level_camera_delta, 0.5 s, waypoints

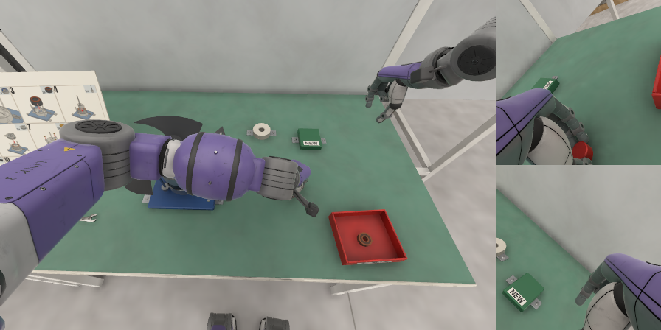R 304 335 394, 0 100 0, -15 0 99, 22, tips 15 21 124, 15 73 126, 7 43 74, -10 40 66. L 126 520 274, 0 100 0, -59 0 -80, 18, tips 15 -30 124, 24 -62 125, 6 -63 125, -10 -40 62. Base. Head 4 55. Camera 538, 0 82 57, 100 0 0

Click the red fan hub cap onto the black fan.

R500499500t500500500i500499500m500501499r500500500 L500495500500501500485t501491498i499505499m500504498r500499495
